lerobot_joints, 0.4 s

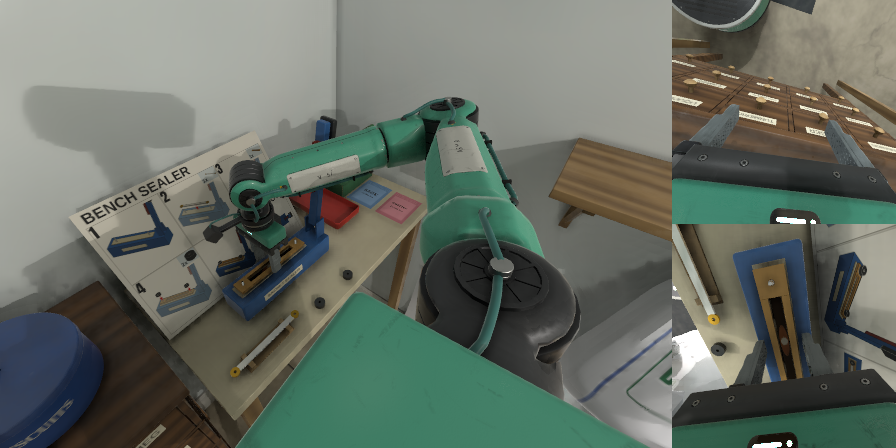R joints 83 70 -96 117 -98 80 -37, 491 -365 86, -1 -1 -100, 100 -10 -1, 45. L joints 7 86 -10 130 84 -90 41, 396 420 148, 0 0 -100, 0 100 0, 110. Torso joints 629. Base. Head -56 43. Camera 110 -69 626, 40 -61 -68, -83 -56 1
{"right_j1.pos": 83.0, "right_j2.pos": 70.1, "right_j3.pos": -96.5, "right_j4.pos": 116.9, "right_j5.pos": -98.4, "right_j6.pos": 79.8, "right_j7.pos": -36.6, "right_grip.pos": 41, "left_j1.pos": 7.1, "left_j2.pos": 85.5, "left_j3.pos": -10.1, "left_j4.pos": 130.4, "left_j5.pos": 84.5, "left_j6.pos": -90.3, "left_j7.pos": 41.0, "left_grip.pos": 100, "t1.pos": 629.2, "forward.pos": 0.0, "left.pos": 0.0, "turn_left.pos": 0.0, "pan.pos": -56.1, "tilt.pos": 42.6}

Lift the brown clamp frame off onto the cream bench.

{"right_j1.pos": 81.9, "right_j2.pos": 70.0, "right_j3.pos": -96.8, "right_j4.pos": 116.7, "right_j5.pos": -99.4, "right_j6.pos": 78.4, "right_j7.pos": -37.1, "right_grip.pos": 41, "left_j1.pos": 7.1, "left_j2.pos": 85.6, "left_j3.pos": -10.1, "left_j4.pos": 130.4, "left_j5.pos": 84.5, "left_j6.pos": -90.3, "left_j7.pos": 41.0, "left_grip.pos": 100, "t1.pos": 629.2, "forward.pos": -0.1, "left.pos": 0.0, "turn_left.pos": 0.0, "pan.pos": -56.0, "tilt.pos": 42.7}
